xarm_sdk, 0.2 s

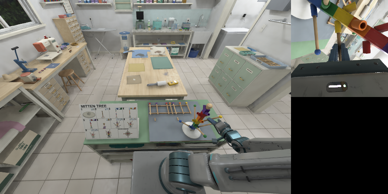R 359 -311 996, 90 10 -44, 30 60 74, 9. Base. Camera 4 149 1604, 69 -1 -72, -1 -100 0
arm.set_servo_cartesian([358.9, -311.2, 996.5, 120.3, 30.5, 112.7])
arm.set_gripper_position(68)
base.move(0.0, 0.0, 0.0)

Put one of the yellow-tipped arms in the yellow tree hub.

arm.set_servo_cartesian([358.9, -310.3, 996.4, 120.4, 30.5, 112.8])
arm.set_gripper_position(184)
